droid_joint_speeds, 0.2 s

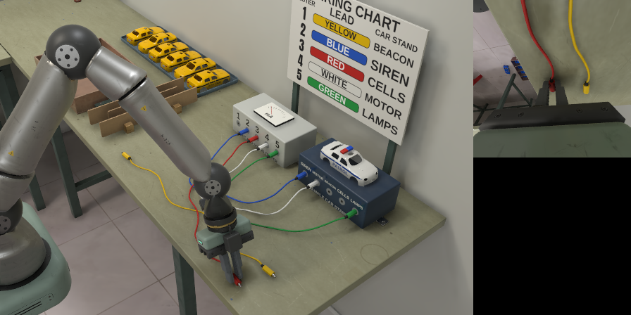R joints 6 32 -34 116 -4 26 65, 411 -336 16, -4 -37 -93, 100 -9 0, 12. Torso joints 419. Camera -21 -924 919, 47 63 -62, 80 -60 0

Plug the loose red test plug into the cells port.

[-0.03, -0.39, 0.01, 0.05, -0.19, 0.15, -0.34, 1.00, 0.000]
